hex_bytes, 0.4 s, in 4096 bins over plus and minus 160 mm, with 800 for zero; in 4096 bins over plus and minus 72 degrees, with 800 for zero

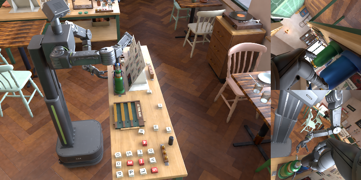R -149 944 1475, 1 100 0, -82 1 57, 25, tips 13 20 104, 21 58 105, 5 57 105, -8 36 47, -18 35 43. L -260 1186 1551, 99 8 12, -12 0 99, 81, tips 13 8 104, 20 -86 105, 5 -87 105, -9 -34 55, -18 -33 50. Base. Camera 1312, 0 66 75, 100 1 0

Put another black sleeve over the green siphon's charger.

800800800800800800DF280080080080080080080080080080080080080080080086153E8F97FD7A77F800A800800800800800800800800800800800800800800800800800800
